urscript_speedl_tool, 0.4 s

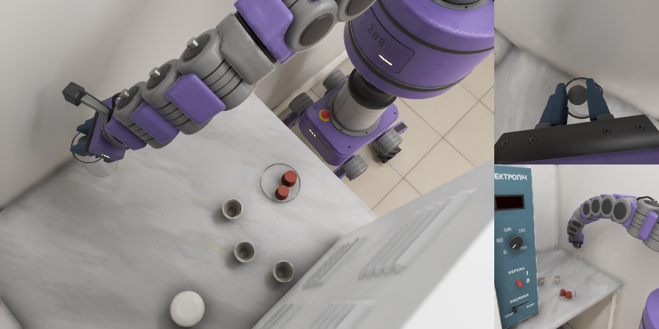R -235 726 290, -66 74 9, 15 1 99, 30. Camera 1704, 9 94 33, 100 -9 0

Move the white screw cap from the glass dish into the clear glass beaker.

speedl(in_tool([0.001, -0.001, 0.002, 0.01, 0.00, 0.00]), a=5)
rq_move(180)
